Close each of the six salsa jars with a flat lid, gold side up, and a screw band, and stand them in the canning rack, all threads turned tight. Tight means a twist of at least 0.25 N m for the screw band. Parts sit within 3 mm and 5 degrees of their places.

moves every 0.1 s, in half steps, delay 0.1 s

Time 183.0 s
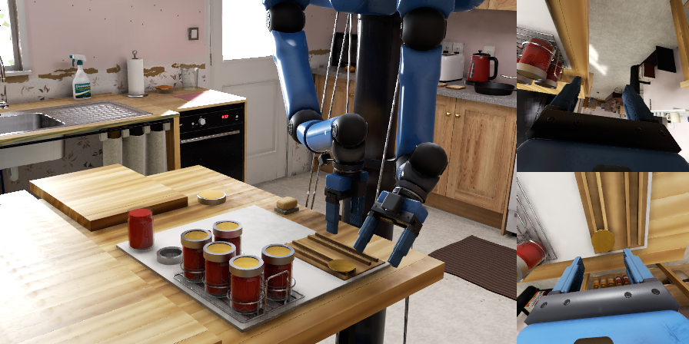C518 R554638581500600500576500566072e537595657 L562630530449573455566500425077e604616630

R499564498
R499554498
R500538500
R501522502
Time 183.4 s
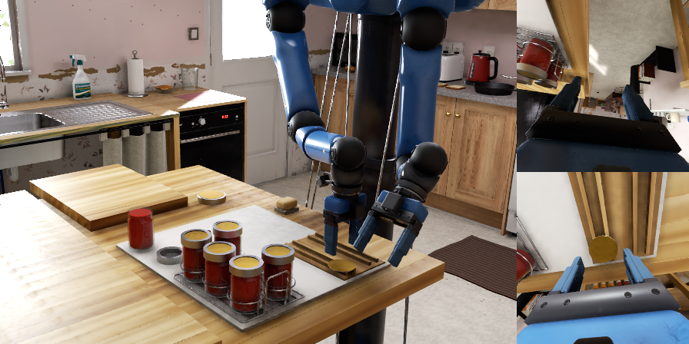C518 R554651581500600500576500566072e536596659 L562630530449573455566500425077e604616630

R500510503
hold
hold
hold
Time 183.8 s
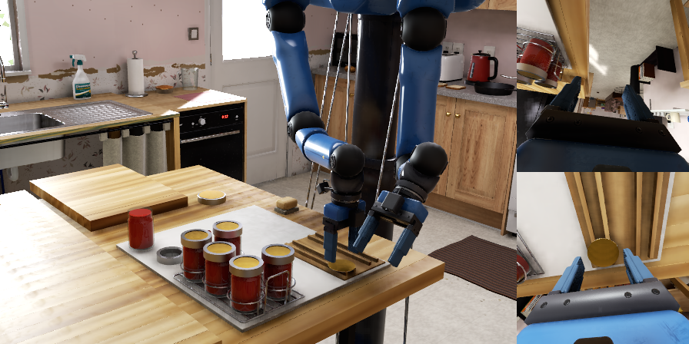C518 R554654581500600500576500566072e536596659 L562630530449573455566500425077e604616630

hold
R502508499502500499500
R502516499
R500522500
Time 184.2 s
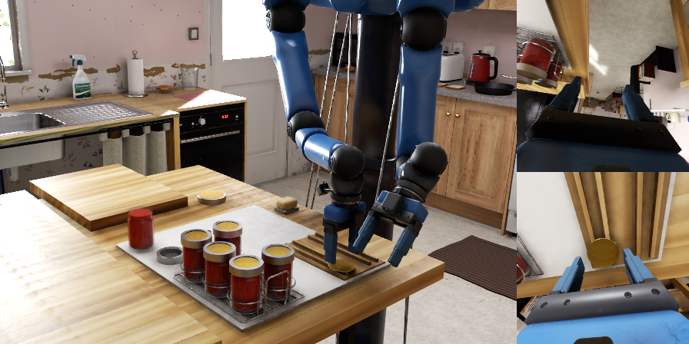C518 R554655581500600500576500566072e536596659 L562630530449573455566500425077e604616630

R501524502
R501520502
R500516500
R500510500
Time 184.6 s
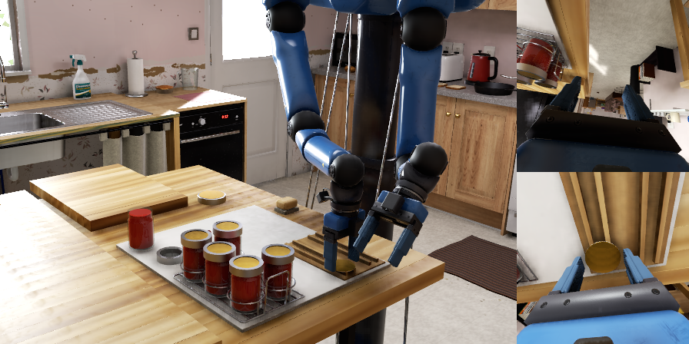C518 R554660581500600501576499566072e536596658 L562630530449573455566500425077e604616630

R500504500500500500489
hold
hold
hold
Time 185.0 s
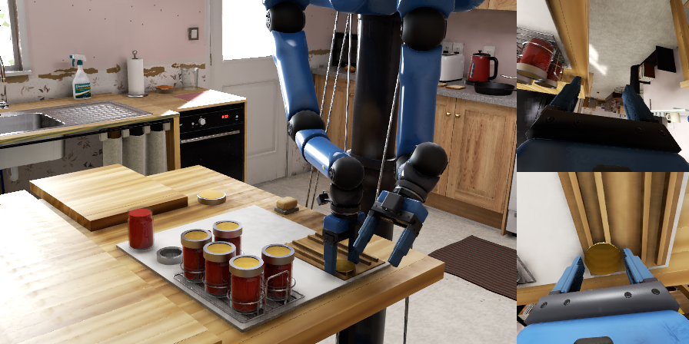C518 R554661581500600501576499566072e537595658 L562630530449573455566500425077e604616630

hold
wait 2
R500494500
R498484501
R488466507
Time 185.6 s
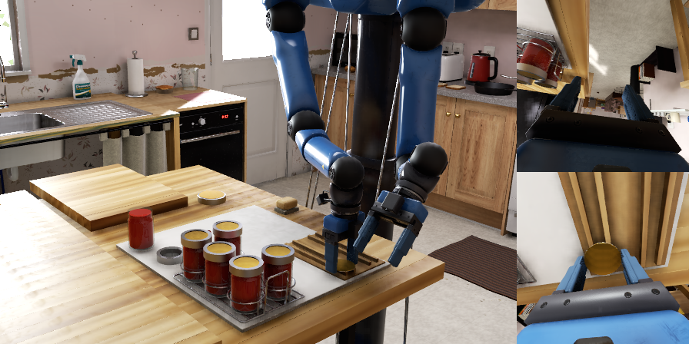C518 R554660581500600501576499566064e536596658 L562630530449573455566500425077e604616630

R473450514500498500500
R448446528500492500500
R423450541500488500500
R406460551497484500500
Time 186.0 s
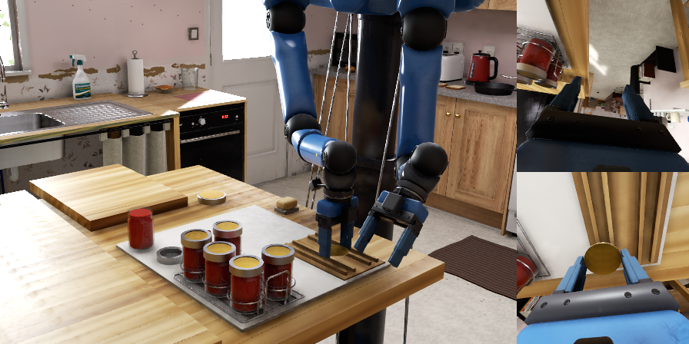C518 R548651584500600500574500568064e533599662 L563630530449573455566500425077e604616630

R397468555496482501500
R393476553491482501500
R392478549490480503500
R390480546489480505500
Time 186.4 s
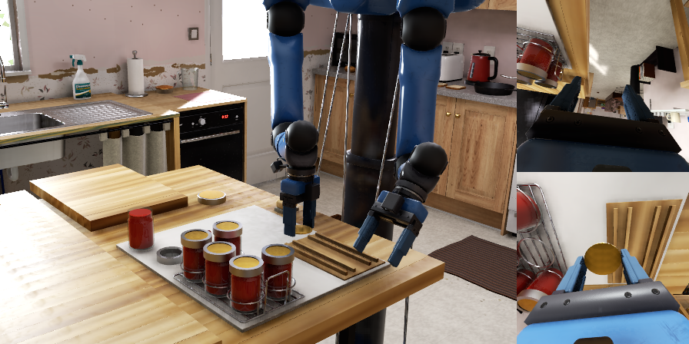C518 R526644595501600495565503576064e524608674 L562630530449573455566500425077e604616630

R388480540490482507500
R385480532493482508500
R383480526496482508500
R381478520499482508500
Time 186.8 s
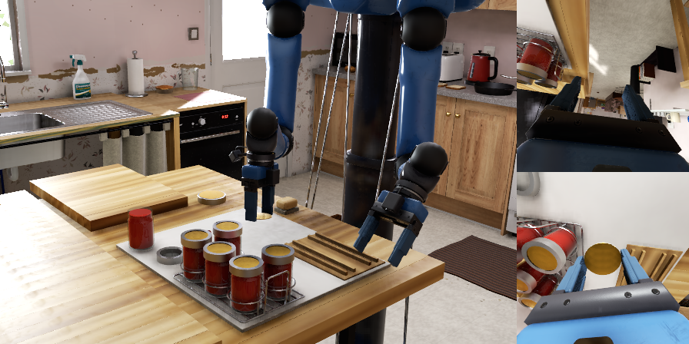C518 R502639604498599488553512584064e517612683 L562630530449573455566500425077e604616630

R379478514500480507500
R379480507503480508500
R378480502505482506500
R380480501504484505500
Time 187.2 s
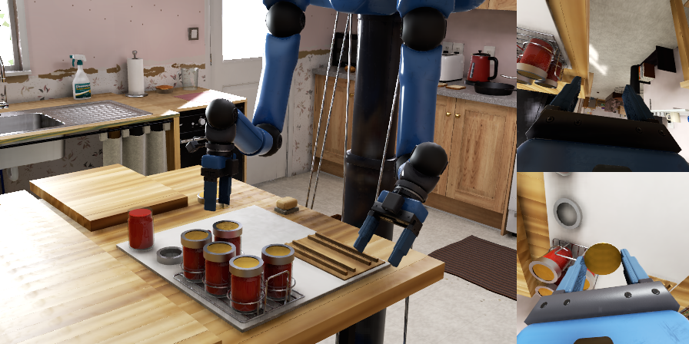C518 R472634607495599488537514592064e504608680 L562630530449573455566500425077e604616630

R384484500505486504500
R398492500507492502500
R417498501509496499500
R444506501511498495500
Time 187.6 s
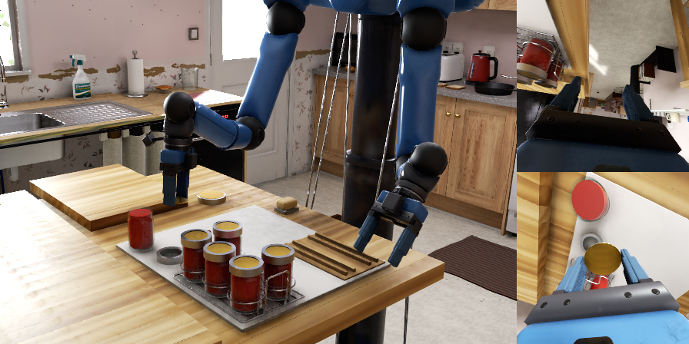C518 R451631608495599491529510595064e495603675 L562630530449573455566500425077e604616630

R470510502514500492500
R487508502511500495500
R496504501
R500502500502500499500
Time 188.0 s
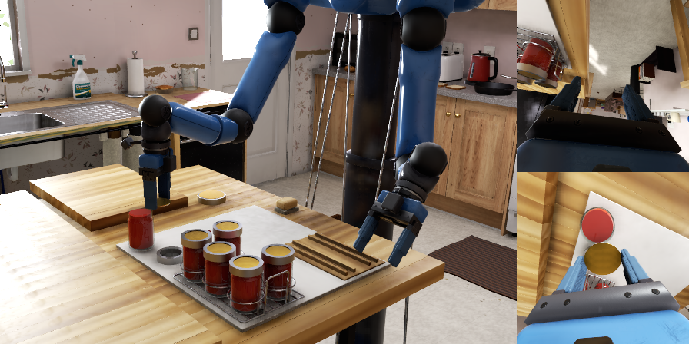C518 R442633608500600500529500596064e488597670 L562630530449573455566500425077e604616630

hold
hold
hold
R492500503
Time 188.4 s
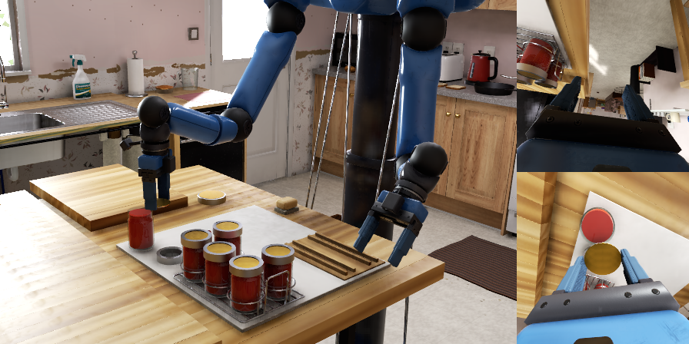C518 R442633608500600500529500596064e487597670 L562630530449573455566500425077e604616630

R482502506
R471502508
R465504513
R462506513
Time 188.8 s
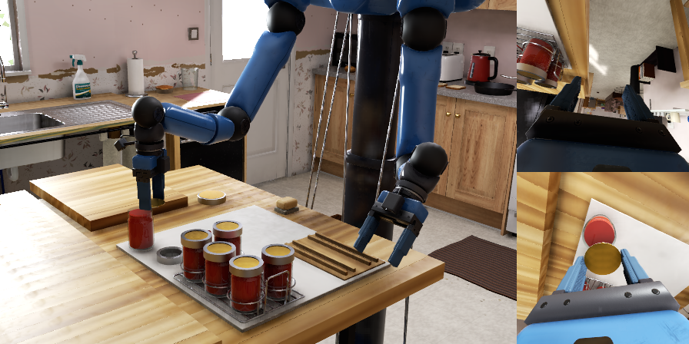C518 R436634610500600500529500596064e485595670 L562630530449573455566500425077e604616630

R465508510
R476512508
R486516505
R495514504
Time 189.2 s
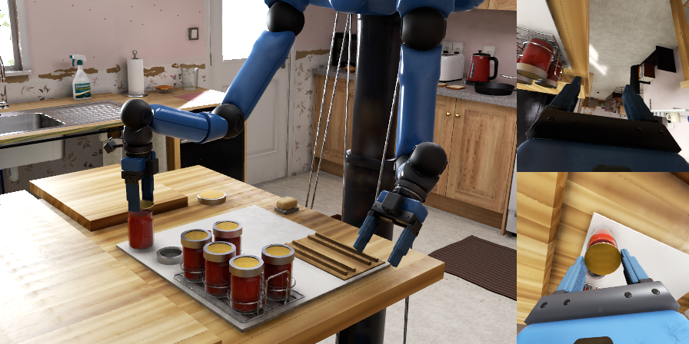C518 R431637611501600500529500596064e482594670 L562630530449573455566500425077e604616630

R498510501
R500506500
R500504500500500500510
hold
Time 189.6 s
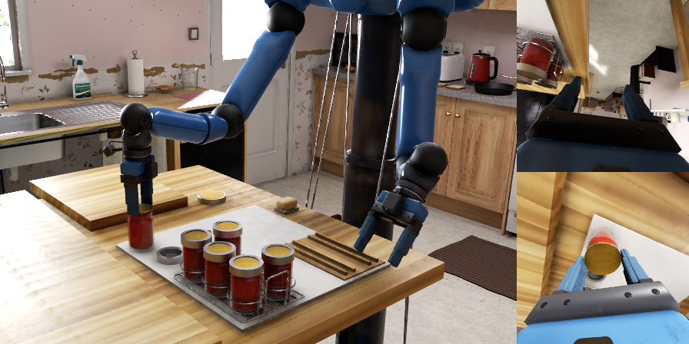C518 R430639612500600500529500596064e482594671 L562630530449573455566500425077e604616630

hold
hold
hold
R501494502
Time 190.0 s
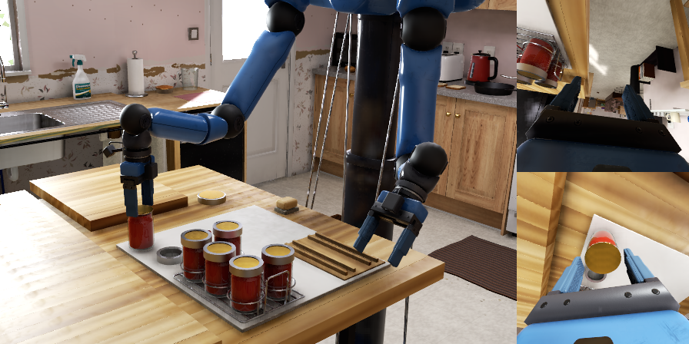C518 R430639612500600500529500596074e482594671 L562630530449573455566500425077e604616630

R503486500
R508474494500494500500
R520462483498486501507
R543456464500464500500
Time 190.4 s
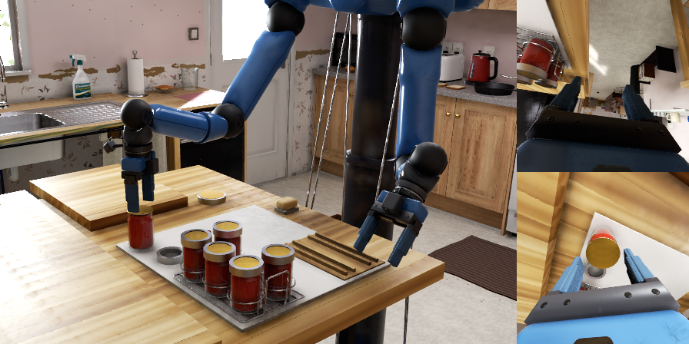C518 R432635611500600500525500597074e482594670 L562630530449573455566500425077e604616630

R566462447500444500500
R569484445500440500500
R562512450500442500500
R547548463500442500500
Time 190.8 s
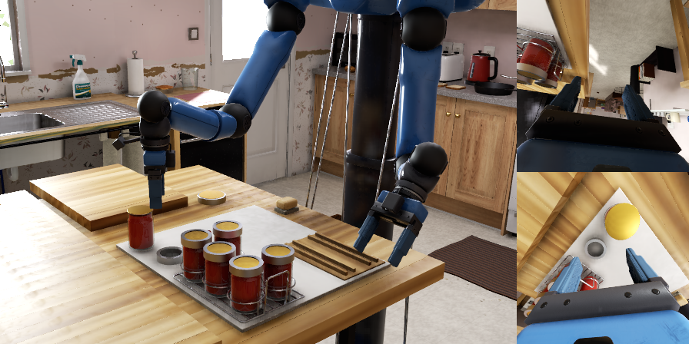C518 R445629600500600500486500599081e487592665 L562630530449573455566500425077e604616630

R531578475500442500500
R516586488499446498500
R508580494499456498500
R503564498498474501500
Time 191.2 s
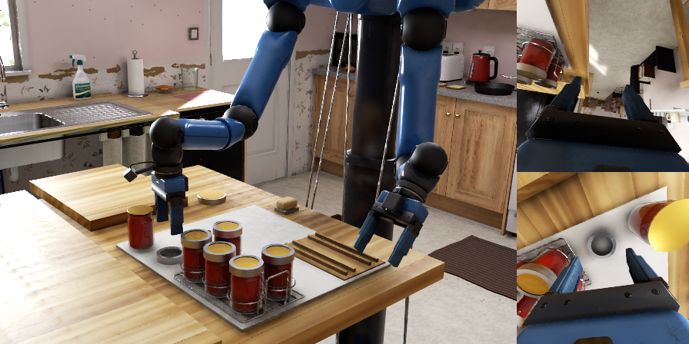C518 R451645595500600501446500584081e491594663 L562630530449573455566500425077e604616630

R502546499498490501500
R501526502
R500512500
hold
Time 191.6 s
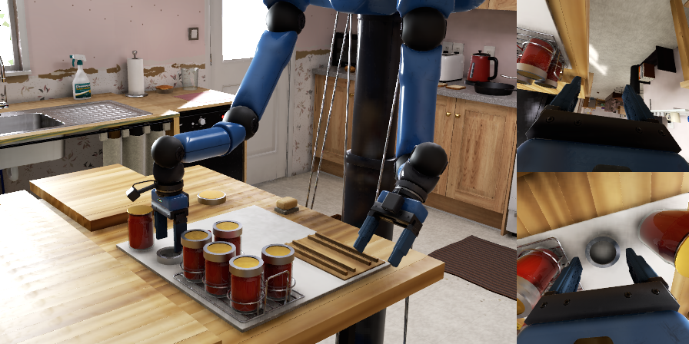C518 R451654594500600500440500580081e492594664 L562630530449573455566500425077e604616630

hold
hold
hold
R501510502
R500520500
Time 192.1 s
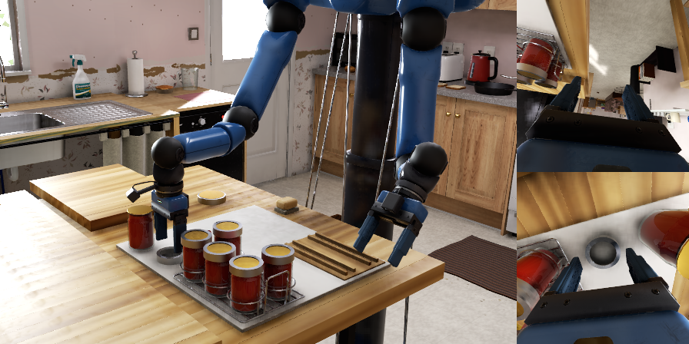C518 R451655594500600500440500580081e492594664 L562630530449573455566500425077e604616630

R500526500
R498528501
R500526503
R500518500
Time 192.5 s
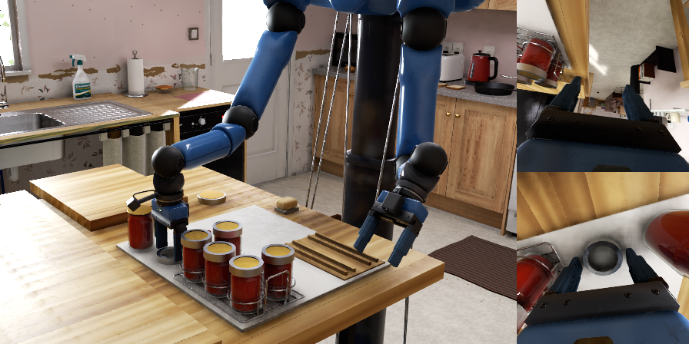C518 R451661595500600500440500580081e491594663 L562630530449573455566500425077e604616630

R500510500
R501504502500500500483
hold
R500500500
hold
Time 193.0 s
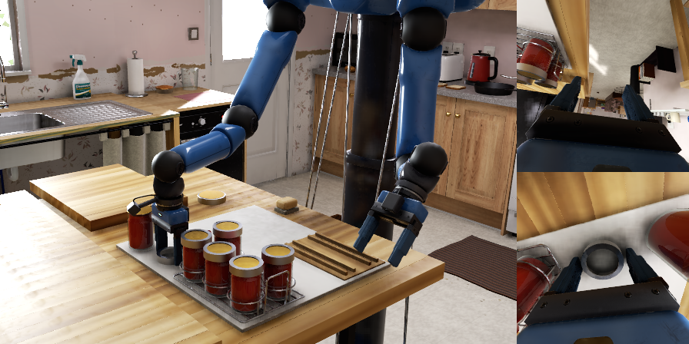C518 R451663595500600500440500580081e491593663 L562630530449573455566500425077e604616630

hold
hold
R500498500
R500492500
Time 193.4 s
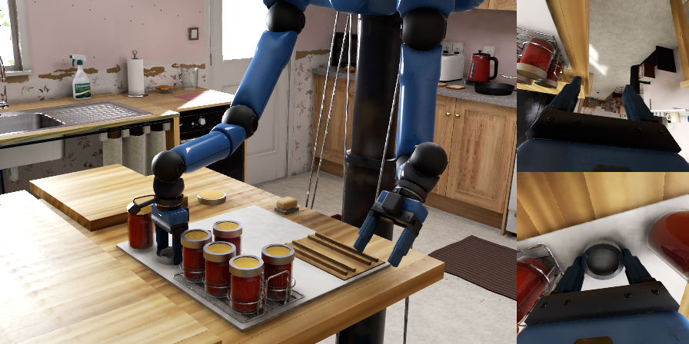C518 R451663595500600500440500580069e491593663 L562630530449573455566500425077e604616630

R500482500
R501458502
R500430503
R495404504500502500500
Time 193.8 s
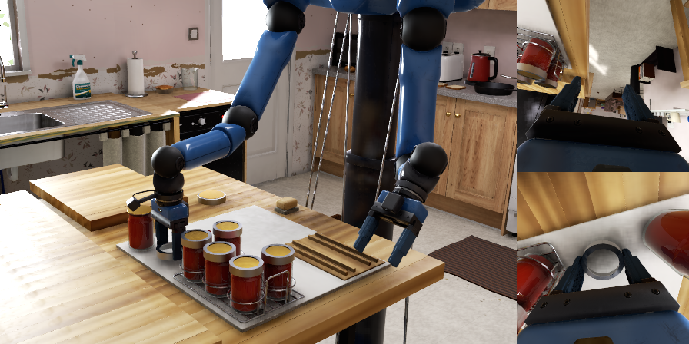C518 R451658594500600500440500580069e491594664 L562630530449573455566500425077e604616630

R489388508498502501500
R480386520497502502500
R468400531497504502500
R453436544
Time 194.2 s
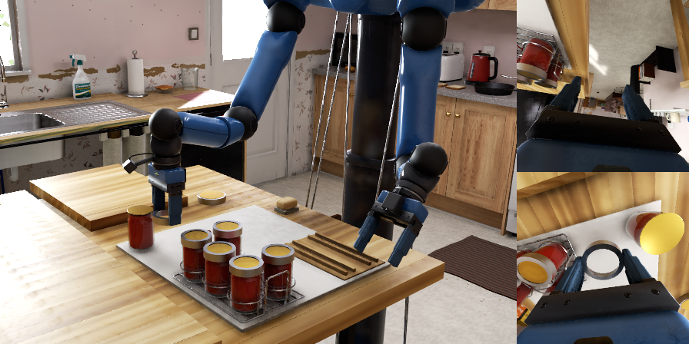C518 R448633598498600497441501581069e489594665 L562630530449573455566500425077e604616630

R441474555498502501500
R438506558500502500500
R444524553
R464528536504500499500
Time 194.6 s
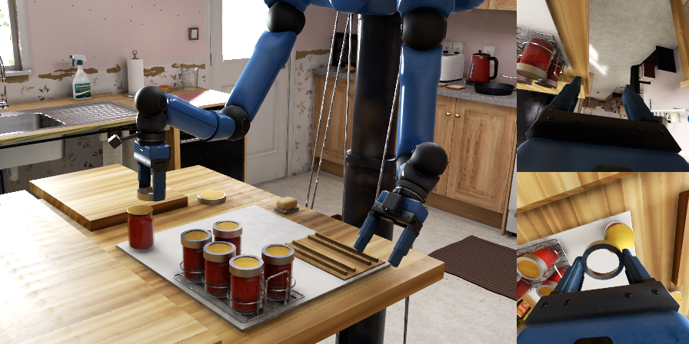C518 R437628608498600496443502582069e485595669 L562630530449573455566500425077e604616630

R486524518506500498500
R496514505505500496500
R500506503
hold
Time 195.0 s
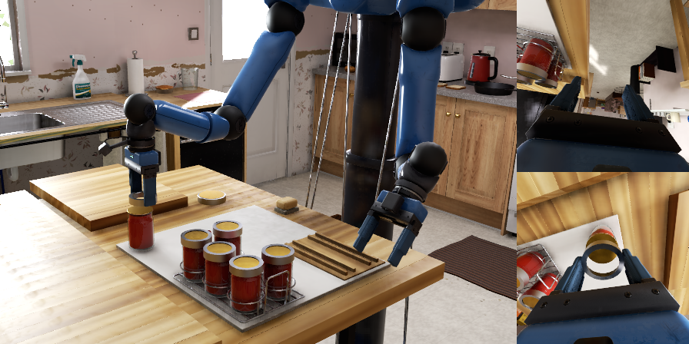C518 R432633613500600500443500582069e483595671 L562630530449573455566500425077e604616630

hold
hold
R496502498
R492504493
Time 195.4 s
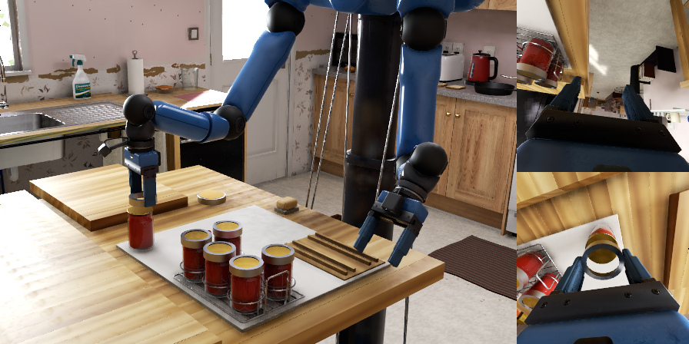C518 R432633613500600500443500582069e483595671 L562630530449573455566500425077e604616630

R491506491
R492508493
R496514498
R498518501
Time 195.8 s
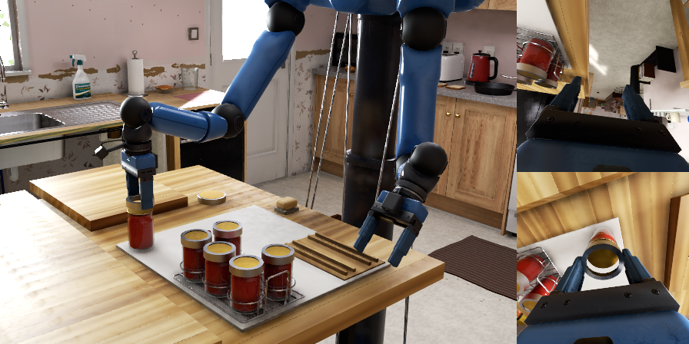C518 R430635611500600500443500582069e482594670 L562630530449573455566500425077e604616630

R501516502
R500510500
R500506500
hold
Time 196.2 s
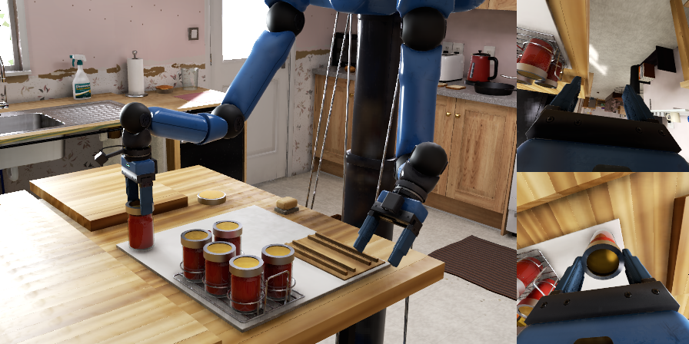C518 R430638612500600500443500582069e482594671 L562630530449573455566500425077e604616630

hold
R500500500
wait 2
R501504502
R501508502500504500500
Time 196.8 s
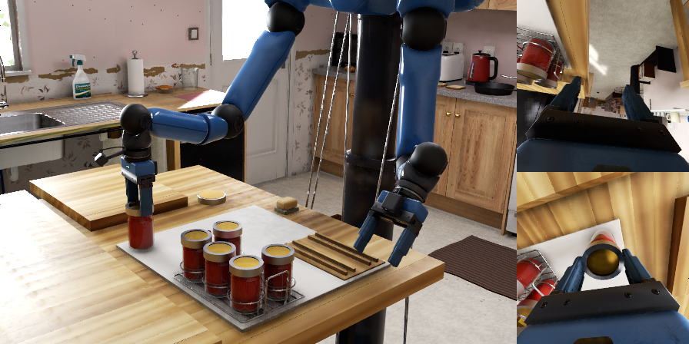C518 R430639612500600500443500582069e482594671 L562630530449573455566500425077e604616630

R500506500500518500500
R500504500500538500500
R500504500500570500500
R500506500500598500500
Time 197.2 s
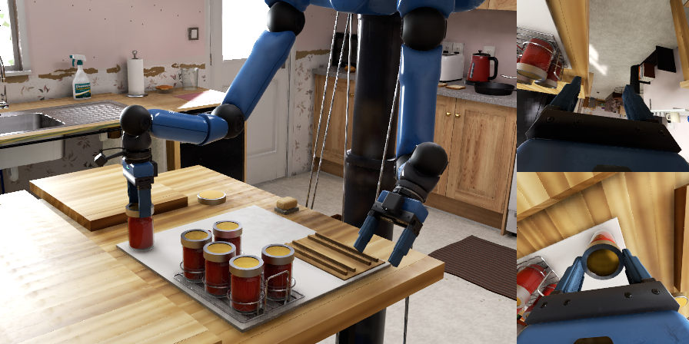C518 R430640612500600500455500589069e482594671 L562630530449573455566500425077e604616630

R500506500500610500500
R500506500500612500500
R500506500500612500500
R501506502500612500500
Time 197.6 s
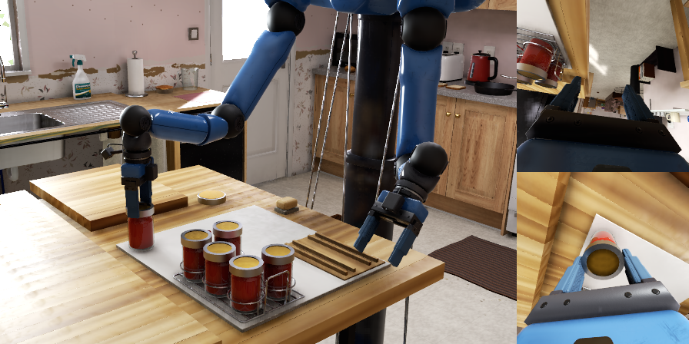C518 R430640612500600500532500595069e482594671 L563630530449573455566500425077e604616630

R501506502500614500500
R500506500502614499500
R500506500502612499500
R501506502500612500500
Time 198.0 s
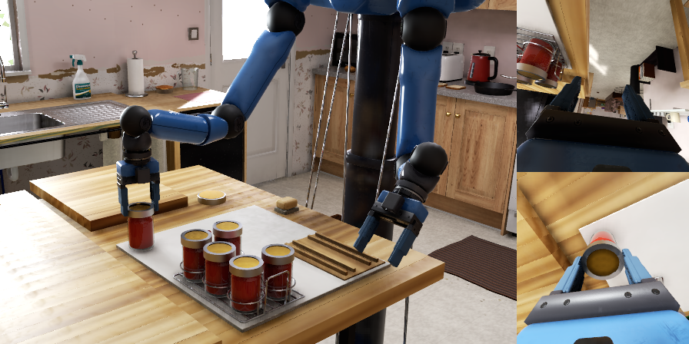C518 R430640612500600500592500538069e482594671 L562630530449573455566500425077e604616630

R501506502500612500500
R500506500502612499500
R501506502502612499500
R501506502500612500500
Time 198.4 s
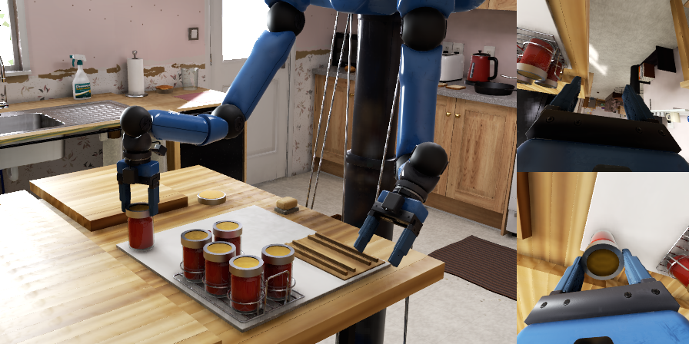C518 R430640612500600500590500456069e482594671 L562630530449573455566500425077e604616630

R501506502500614500500
R500506500500612500500
R500506500500612500500
R501506502500612500500
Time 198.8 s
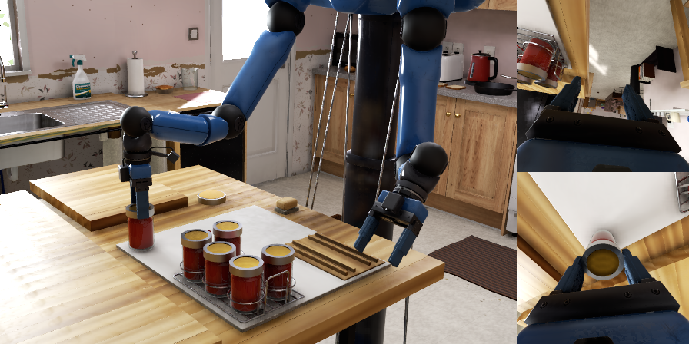C518 R430641612500600500526500404069e482595671 L562630530449573455566500425077e604616630

R500506500500612500500
R500506500500614500500
R500506500500612500500
R500506500500612500500
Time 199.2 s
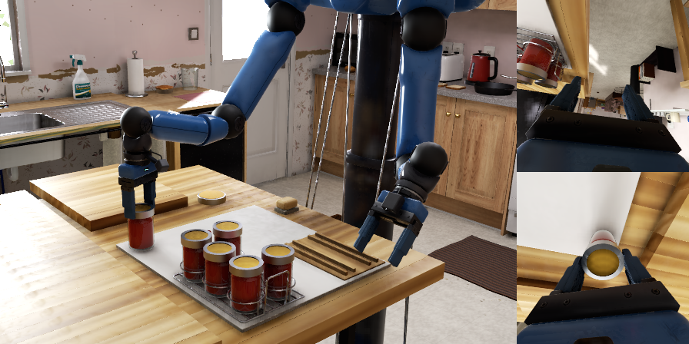C518 R430641612500600500444500417069e482595671 L562630530449573455566500425077e604616630

R500506500500612500500
R500506500500612500500
R500506500500610500500
R500506500500604500500
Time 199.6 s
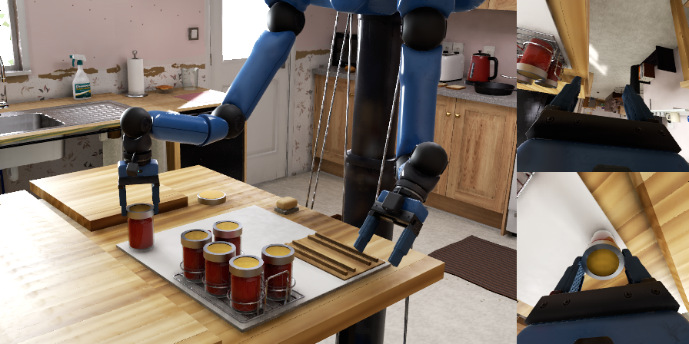C518 R430641612500600500401500486069e482594671 L563630530449573455566500425077e604616630

R500504500500576500500
R500504500500546500514
R500504500500522500500
R500504500500508500500
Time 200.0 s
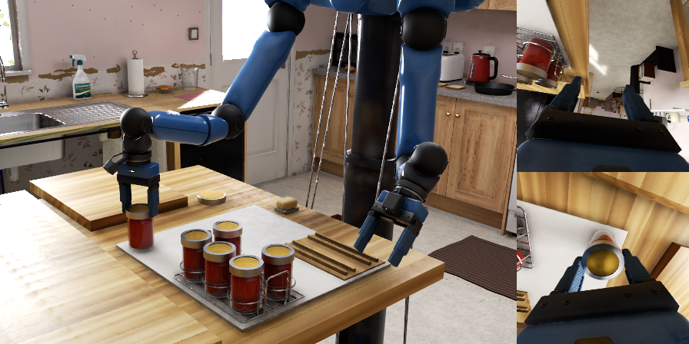C518 R430641612500600500410500543069e482595671 L562630530449573455566500425077e604616630

hold
R500498500
R501488502500494500500 L495498504
R501478502500484500500 L487498512
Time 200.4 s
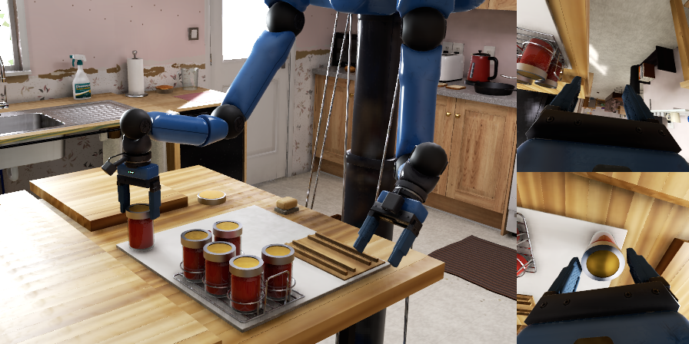C518 R430642611500600500411500546083e482595671 L562630530449573455566500425077e604616630

R500476500500464500500 L466498528500502500500
R500480500500442500500 L445498543500504500500
R500486503500418500500 L422496557498508501500
R498492501500402500500 L406496568498512501500
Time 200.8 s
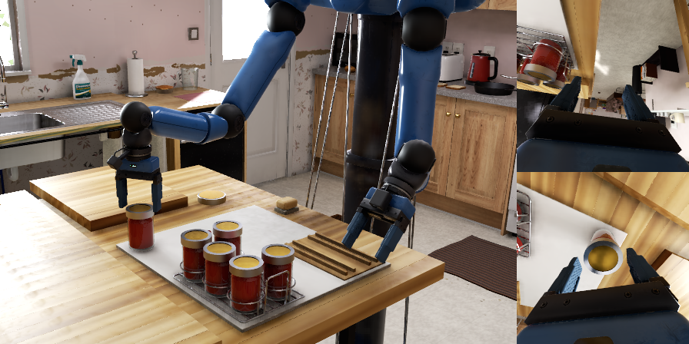C518 R430637611500600500402500520083e482594670 L555630535449573455565500424077e603617633

R500498500500398500500 L403496573498514501500
R500500500500396500500 L401494575500516503500
R501500502500394500500 L401494575500516503500
R501500502500394500500 L401494575500516503500
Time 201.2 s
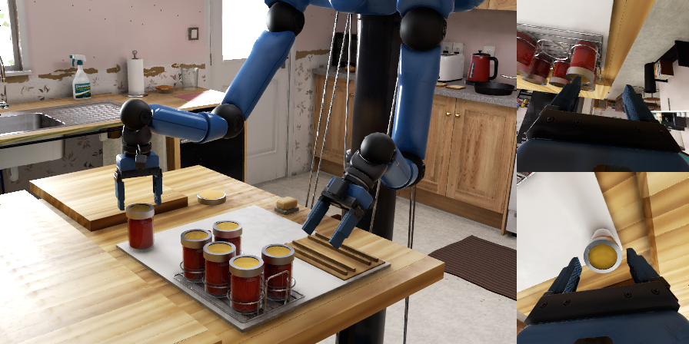C518 R430636612499600500415499447083e482594671 L534629551444572460557499418077e602618639

R500500500500394500500 L403496573500516503500
R500500500500394500500 L403496573500516503500
R500500500502396499500 L400494573500516503500
R500500500502396499500 L400494573500516503500
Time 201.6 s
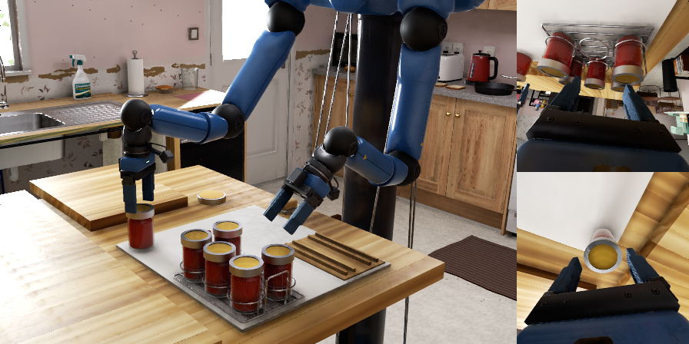C518 R430636612499600500481500402083e482594671 L512628568438571466548500412077e598618641

R500498500499394498500 L401498575500518503500
R500498500499394498500 L401500575500518503500
R500500500500394500500 L401500575501516502500
R500500500500394500500 L401502575500516503500
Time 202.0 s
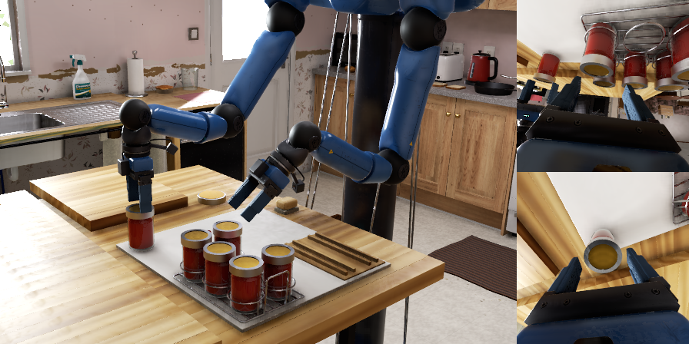C518 R430636612500600500557499418083e482594671 L490628584434570474536499407077e591617640

R501500502500394500500 L403506573500516503500
R501498502500394500500 L403510573500516503500
R500500500500396500500 L404518572500514503500
R500500500500396500500 L409526569501512502500
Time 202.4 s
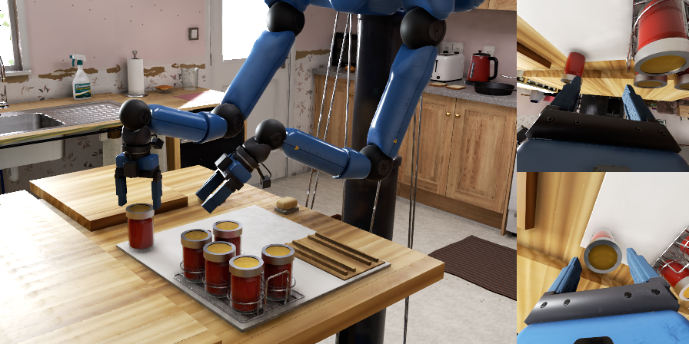C518 R430636612500600500599500486083e482594670 L468629601430569482525500403077e580614640

R500500500500394500500 L424534555501508502500
R500498500498394501500 L443538541
R502498499498394501500 L466536525500502500500
R503500500500394500500 L485530511
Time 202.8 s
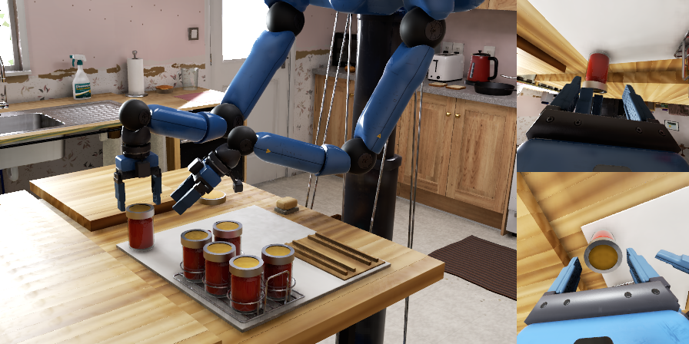C518 R430636612500600500579500562083e482594670 L451637614428568486519500402077e569610641

R503500500500394500500 L497520502
R500498500500396500500 L500510500
R500498500500400500500
R500500500500408500500
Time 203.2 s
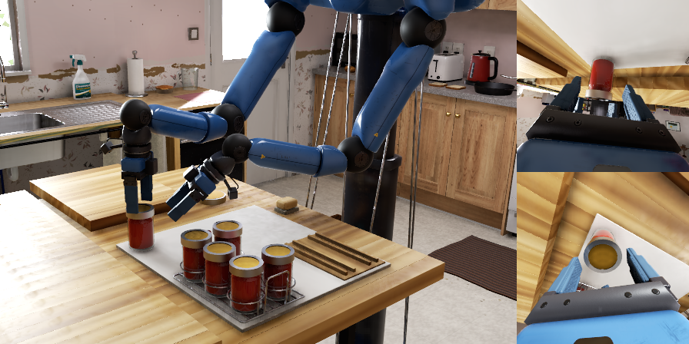C518 R430636612500600500510500599083e482594670 L449641615429569486519500402077e568609642

R501500502500434500500
R501500502500464500500
R500498500500484500500
hold
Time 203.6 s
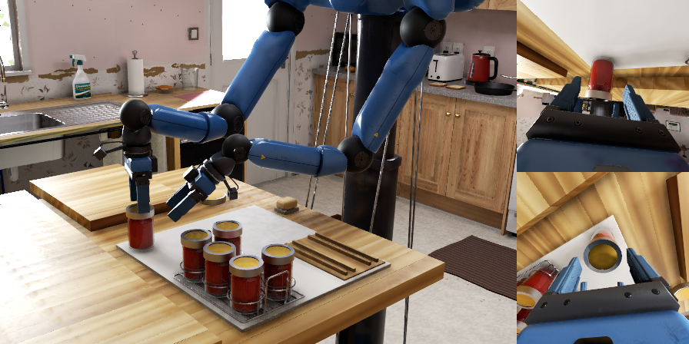C518 R430636612500600500460500592083e482594670 L449641615429569486519500402077e568609642

hold
hold
R500506500
R500512500
R500514500
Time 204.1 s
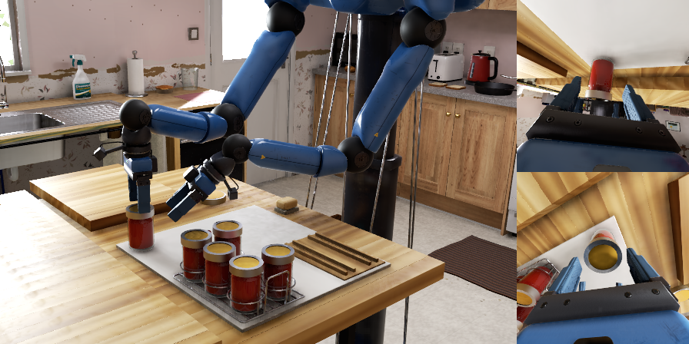C518 R430637611500600500458500591083e482594670 L449641615428569486519500402077e568609642

R500510500500500500477
L500500500
hold
R501500502
